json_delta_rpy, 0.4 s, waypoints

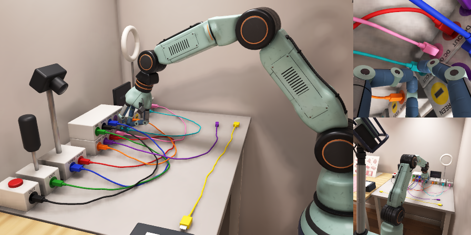R 639 -75 44, 39 0 -92, 92 0 39, 12, tips 0 -7 133, 16 8 146, -15 9 146. Base. Camera 149 843 446, 30 -89 -35, -95 -32 -2

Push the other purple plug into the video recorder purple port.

{"arm": {"position": {"x": -13.3, "y": -0.6, "z": 16.1}, "rotation": {"roll": 0.0, "pitch": 0.1, "yaw": 0.0}, "grip": 0.09, "thumb": {"thumb_x": 0.0, "thumb_y": 0.5, "thumb_z": -0.2}, "index": {"index_x": -0.2, "index_y": 0.0, "index_z": 0.0}, "middle": {"middle_x": -0.5, "middle_y": -0.3, "middle_z": 0.1}}}
